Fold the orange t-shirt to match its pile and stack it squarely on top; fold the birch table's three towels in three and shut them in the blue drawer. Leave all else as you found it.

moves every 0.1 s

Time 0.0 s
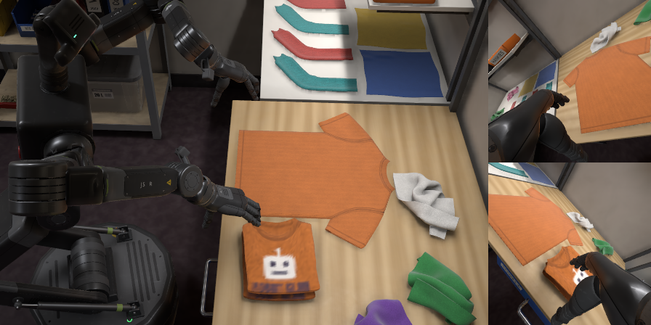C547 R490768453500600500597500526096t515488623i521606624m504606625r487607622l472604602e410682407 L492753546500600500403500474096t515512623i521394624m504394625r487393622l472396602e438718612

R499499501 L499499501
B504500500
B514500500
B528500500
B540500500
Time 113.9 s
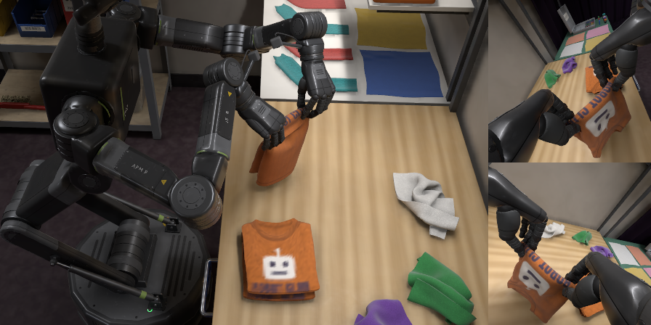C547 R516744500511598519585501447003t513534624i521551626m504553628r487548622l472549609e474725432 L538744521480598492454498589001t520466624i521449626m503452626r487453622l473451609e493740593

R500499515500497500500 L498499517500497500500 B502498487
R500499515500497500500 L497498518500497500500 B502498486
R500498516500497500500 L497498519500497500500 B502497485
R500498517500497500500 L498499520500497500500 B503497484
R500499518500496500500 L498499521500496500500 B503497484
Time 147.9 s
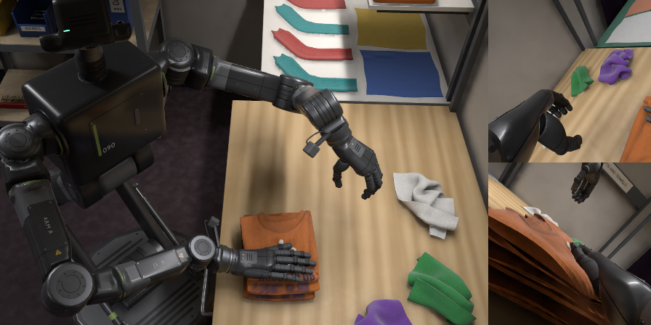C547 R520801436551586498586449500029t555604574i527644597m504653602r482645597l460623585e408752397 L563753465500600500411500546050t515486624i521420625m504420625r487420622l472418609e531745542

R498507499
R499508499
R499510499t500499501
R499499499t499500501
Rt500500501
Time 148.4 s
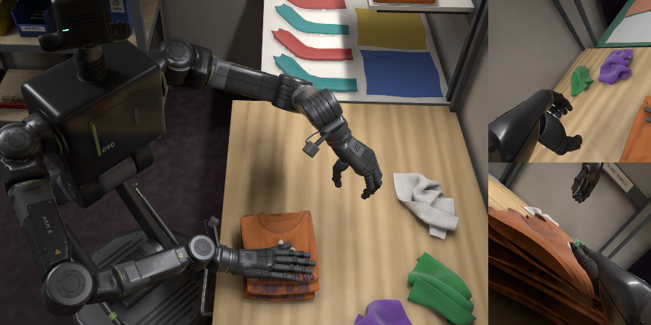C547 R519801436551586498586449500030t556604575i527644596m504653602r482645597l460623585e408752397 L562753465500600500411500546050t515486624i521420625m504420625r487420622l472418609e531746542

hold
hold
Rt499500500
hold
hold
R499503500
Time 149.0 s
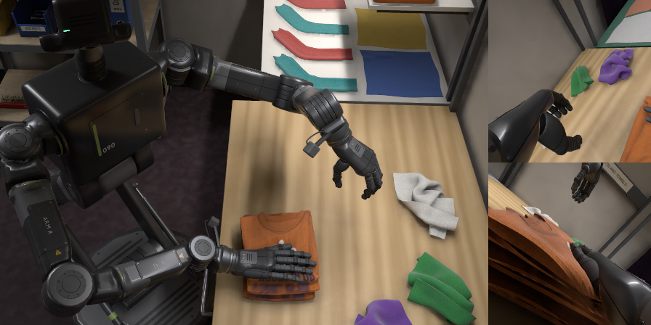C547 R520801436551586498586449500030t555604575i527644596m504653602r482645597l460623585e408752397 L563753465500600500411500546050t515486624i521420625m504420625r487420622l472418609e531745542

R498505500
R498505500t501500500
R498506500
hold
R499506499
hold
Rt501500500
hold
R499506499t501499500
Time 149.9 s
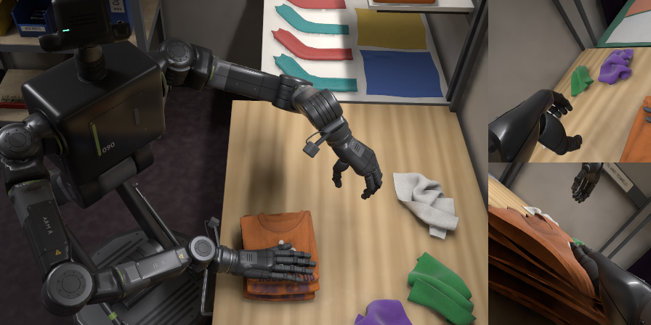C547 R520802436551586498586449500030t557604574i527644596m504653602r482645597l460623585e408752397 L562753465500600500411500546050t515486624i521420625m504420625r487420622l472418609e531746542

Rt498500501i500499501
R499507499t496501501
Rt495501501
Rt499499500
Rt502499500
hold
R498507500
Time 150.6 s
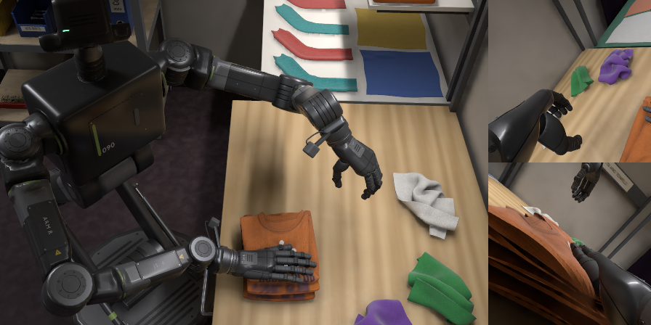C547 R520802436551586499586449499029t554604574i527643597m504653602r482645597l460623585e408752397 L562753465500600500411500546050t515486624i521420625m504420625r487420622l472418609e531745542

Rt503499501
hold
hold
R498506499499500501500t501499501r501499501
R497506499499500503500
R497505499499500504500i500500499
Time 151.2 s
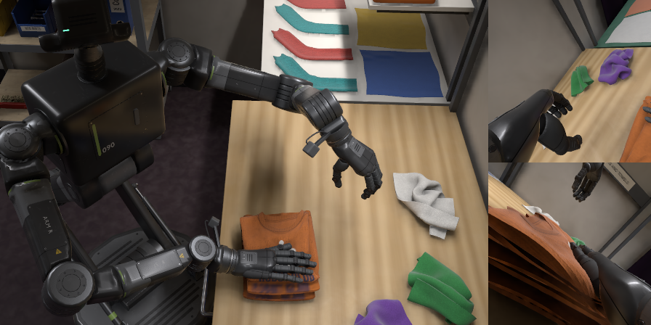C547 R519802436549587499587451500030t556604574i527643597m504653602r483645597l460623585e409751397 L562753465500600500411500546050t515486624i521420625m504420625r487420622l472418609e531746542

R497504499499500505500t500499501
R496504500499500505500r500499501
R496503500499500505500i500500501
R496503500499500505500
hold
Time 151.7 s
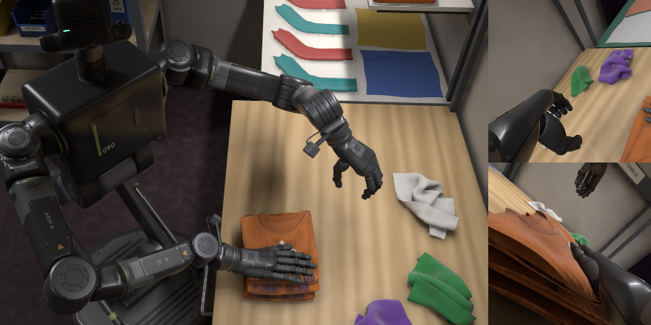C547 R518802436543590498590457500031t556604574i527644596m504654602r483646596l460623585e411745396 L563753465500600500411500546050t515486624i521420625m504420625r487420622l472418609e531745542

hold
Rt500500501r499497503
Ri501498502
Rm501499501
Rr500497504
Rt501499501
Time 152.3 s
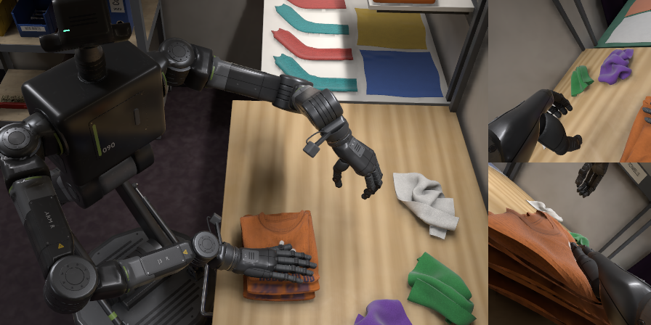C547 R518802436542591498591458500030t556604574i527644596m504653602r482646596l460623585e411745396 L563753465500600500411500546050t515486624i521420625m504420625r487420622l472418609e531745542

hold
R498505500
R498506500
Rt500499501i500498502
hold
Rr500496504
Rm500499502
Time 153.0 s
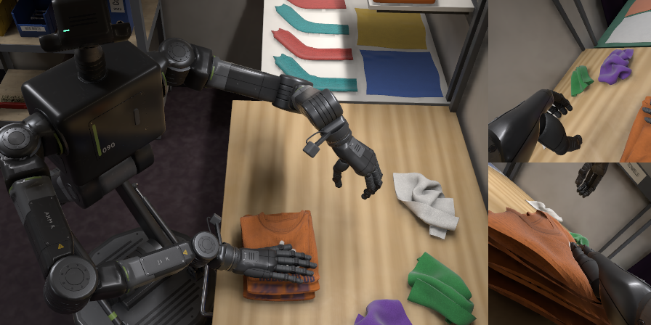C547 R518802436543590498590457500030t555604574i527643597m505654601r482645597l460623585e411746396 L563753465500600500411500546050t515486624i521420625m504420625r487420622l472418609e531745542

R497506500
Rt500499502i500499502
hold
Rm500499501r500496504
hold
Ri500498502r500497505
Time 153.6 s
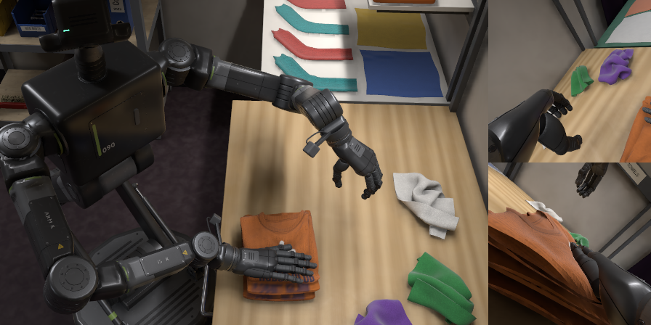C547 R518802436543590498590457500030t555604574i527644597m504654602r482645597l460623585e411746396 L563753465500600500411500546050t515486624i521420625m504420625r487420622l472418609e531745542

R497503500m500499501
R497497500500500503500
R497488500
R498480500500500503500t501499501r500498502
R498478502t501500500i501500500
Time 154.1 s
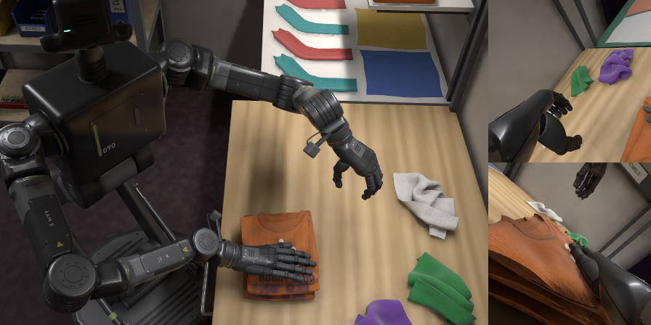C547 R518798436540591498591460500030t555603576i527642598m504653603r482642601l460623585e412741394 L563753465499600500411499546050t515486624i521420625m504420625r487420622l472418609e531746542

R498481506501500502500t500501499i500501499m500500499r500501499
R498487513i500501498r500502497
R499491523m500501499e511495505
R499494532r500500499e516500509
R499495538499499500500r500499500
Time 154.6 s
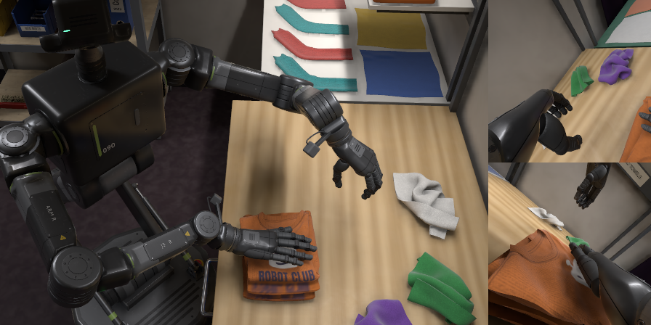C547 R517792444539592498592461500030t556604575i527643597m504654602r483642601l460623585e416737396 L563753465500600500411500546050t515486624i521420625m504420625r487420622l472418609e531745542

R499497539t501500500r500503496
R499497536
R499502528t501500500
R498508520t499500500
R498513512
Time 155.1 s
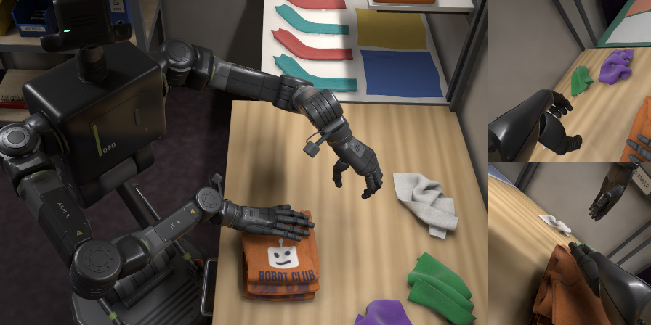C547 R517793460539592498592461501030t556604575i527643597m504654602r483642602l460623585e424742402 L563753465500600500411500546050t515486624i521420625m504420625r487420622l472418609e531746542

R498514507t499500500e503509506
R498511504
R498506502
hold
R499499500
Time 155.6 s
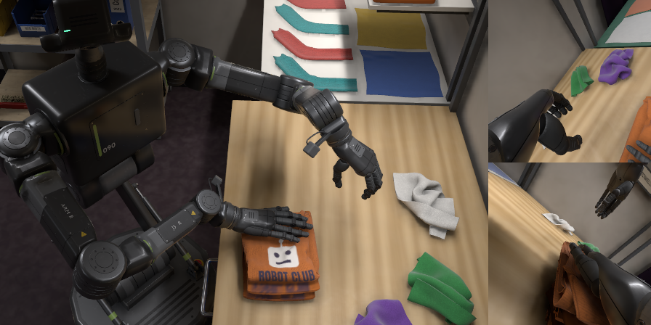C547 R517797462539592498592461501030t555604575i527643597m504654602r483642601l460623585e424745404 L563753465500600500411500546050t515486624i521420625m504420625r487420622l472418609e531745542

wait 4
R499500500
R499502500
R499504500500499499500
R499505500
R499506500r500499500
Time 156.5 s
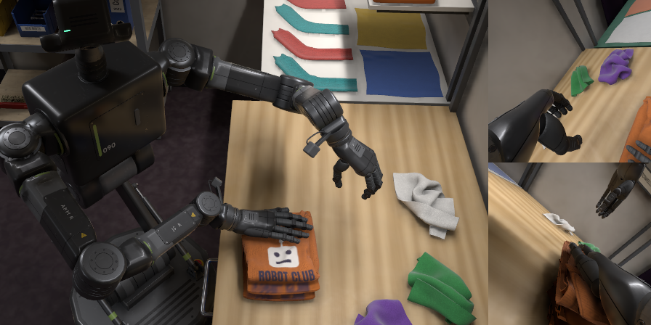C547 R517799462539592498592461501030t555604575i527643596m504654602r483642601l460623585e424746404 L563753465500600500411500546050t515486624i521420625m504420625r487420622l472418609e531745542

R499506500r499503495
R499506500r500500498
R499506500500500500500r499505493
R499507500i500500501r500501497
R498508500500500500500r499501496
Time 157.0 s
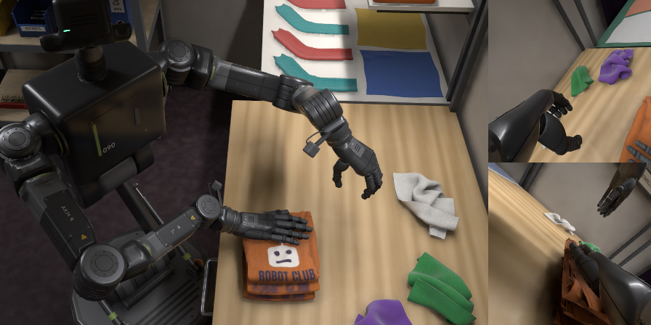C547 R517801462541591498591459502031t555604575i527645595m504654601r483645598l460623585e423749405 L562753465500600500411500546050t515486624i521420625m504420625r487420622l472418609e531745542

R499508500r499501495
R499508499i500498503m500499501r499502493l500500501
Ri500497504r500502496
Ri500496505m500498502r499504494
R498505499500500502500i500495506m500497503r500499503l501498503
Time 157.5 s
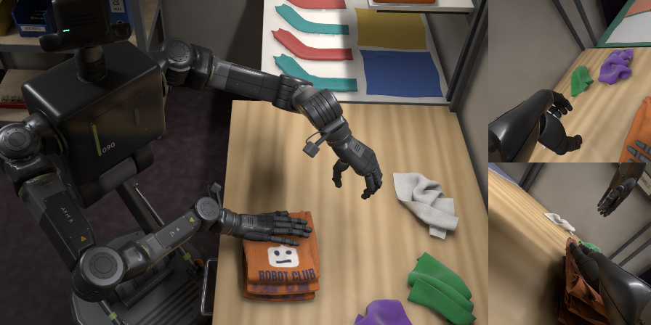C547 R518803462542591498591458502032t555604574i527646594m504655600r482649590l460624584e422751405 L562753465500600500411500546050t515486624i521420625m504420625r487420622l472418609e531746542

Ri500495506r500497507
Ri500495506r501496508l500499502
Ri500494506m500498503r501498504l500499501
Rt501500500i501493507m500498503r501497504
hold
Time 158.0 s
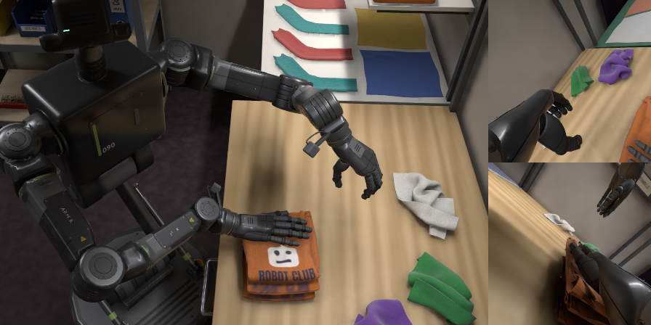C547 R518802462543590498590457502031t556604574i527645595m504654601r482647595l460623585e422751405 L563753465500600500411500546050t515486624i521420625m504420625r487420622l472418609e531746542

R498504500m500497503r500497504
R498500500i500494507r500497503l500500499
R498493500t499500500i500494507r500497503l500500499e505486498
R498484499501500504500l500500499
R498476500l500501497
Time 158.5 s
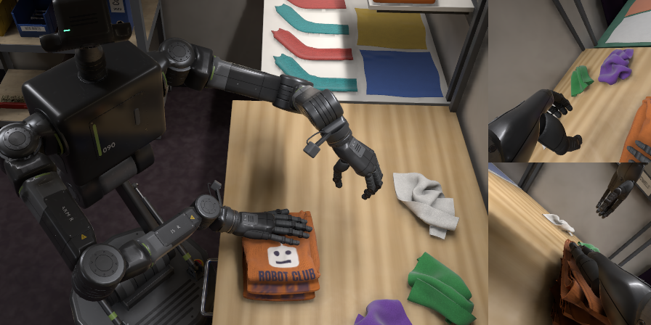C547 R518800462541591498591459501027t555604574i527640600m504651604r482644599l461621587e423747404 L563753465499600500411500546050t515486624i521420625m504420625r487420622l472418609e531745542

R499469500500500503500i500498502m500502498r500501500
R500466500500500503500i500503497r500501499l499502497
R503465501500500506500i500504495r500501499e511465498
R505467504500499508500i500504495e515460502
R508467506500499509500r500499500l500502497
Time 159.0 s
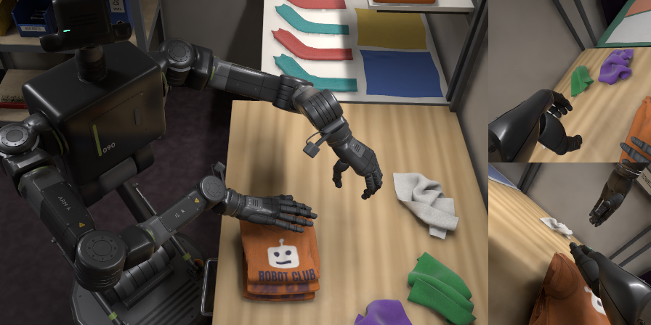C547 R518784463533594499594467502029t555604574i527642598m504653602r483642601l460621588e428732403 L563753465500600500411500546050t515486624i521420625m504420625r487420622l472418609e531746542

R510468508500499509500
R513468510500499509500r500499500
R515469512500499509500r500505494
R516472513500499509500
R514476512500499507500
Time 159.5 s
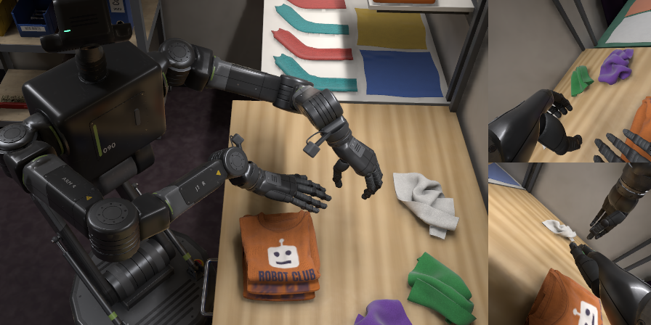C547 R525770468517598499598483504029t555604574i527643597m504653602r483641602l461621588e437716411 L563753465500600500411500546050t515486624i521420625m504420625r487420622l472418609e531746542

R511482510501499505500e512495515
R507487507501499504500e509503511
R503494503500500502500
hold
hold
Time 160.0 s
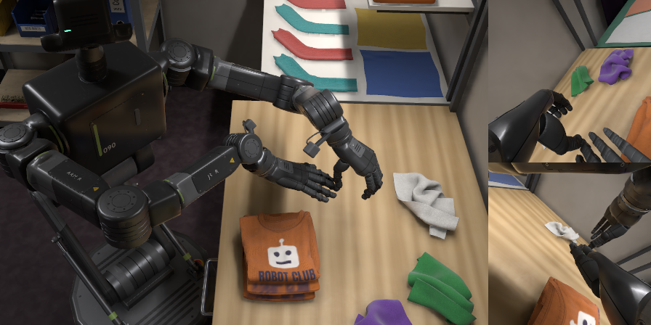C547 R528765471511599499599489505029t555604574i527643597m505653603r483642601l461621588e440715415 L563753465500600500411500546050t515485624i521420625m504420625r487420622l472418609e531745542

Rm500501499 Lt500501500
hold
R495498496 L498498499500501500500
R490497491500501500500 L498498497500502500500
R484495483501503501500m499501499 L497497493500504500500t499502500
R479494477501504501500 L496497490500506499500t500501500
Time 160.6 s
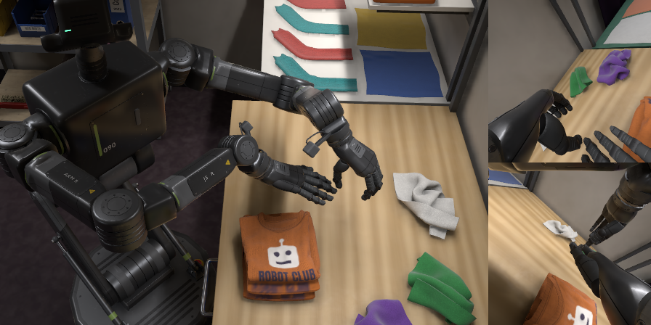C547 R525764468511599499599489503030t555604574i527643597m504654602r483642601l461621588e437715412 L562752463499600500413499549051t515486624i521420625m504420625r487420622l472418609e531745541

R474494472501504501500 L495496488500507499500
R470493468500504502500m500499501e474493475 L495496487500507500500
R469493466500505502500e471492475 L494496486500508500500
R470494465501505502500e469493476 L493496486500508500500t500499500
R470494465501505502500 L492496486500508500500
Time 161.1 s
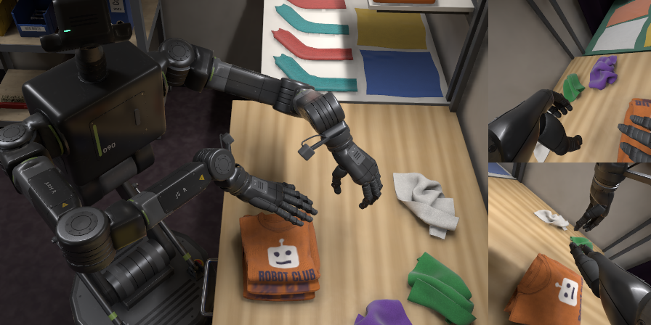C547 R512761452509600500599491495029t555604574i527643597m504653602r483642601l461621588e424712399 L560751457500600500420500560051t515486624i521420625m504420625r487420622l472418609e531744537

R471494465501505502500 L491497486499508500500
R471494465500504502500 L491498486499508499500
R471495464500504502500 L492498486500508499500
R471495464500505502500 L491498485500508500500
R472496464501505502500e466496487 L490498485500508500500
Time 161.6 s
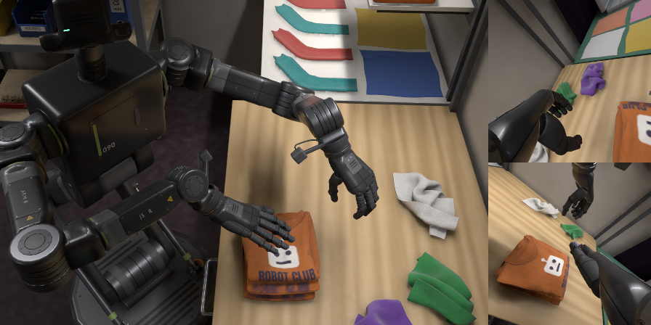C547 R498759433506600500599494487029t555604574i527643597m504653602r483642601l461621588e406712389 L557751450500600500429500570050t515486624i521420625m504420625r487420622l472418609e530744533

R472495463500505502500 L489498485500507500500
R473495463500505502500 L488499485500507500500
R473495463500505501500 L486499485500507500500
R473496463500505501500 L485499486500507500500
R473496462500504502500r500499500 L485498486499507500500
